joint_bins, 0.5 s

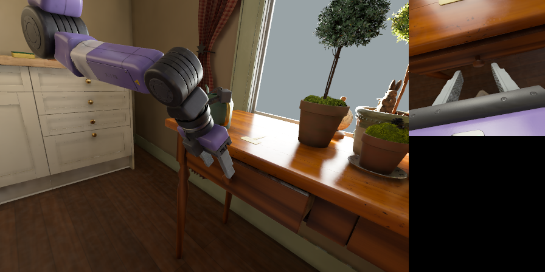R joints 127 -28 -9 114 30 -78 -79, 352 -289 92, 41 -40 -82, -70 -71 0, 60. Torso joints 518. Camera -81 -236 321, 94 -2 -33, 1 -100 9

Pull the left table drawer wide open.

127 139 115 97 125 153 132 107 128
